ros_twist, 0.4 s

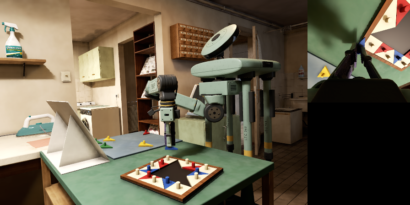R 658 118 73, -1 -1 -100, 74 67 -1, 9. Base. Camera 1194 773 294, -58 -81 -6, -81 58 -5

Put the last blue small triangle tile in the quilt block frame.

twist: {linear: {x: 0.079, y: 0.166, z: -0.018}, angular: {x: 0.00, y: -0.01, z: -0.97}}
gripper: {position: 0.000}
cmd_vel: {linear: {x: 0.000, y: 0.000}, angular: {z: 0.000}}
